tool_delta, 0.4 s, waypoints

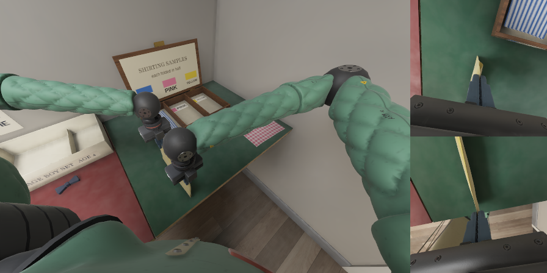R -62 498 234, 0 100 0, 78 0 62, 2. L -192 499 399, 0 100 0, 79 0 62, 2. Base. Head 13 48. Camera 1441, 0 74 67, 100 0 0

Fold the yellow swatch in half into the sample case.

R501554552500500500499 L500553551500501500499 B500500500
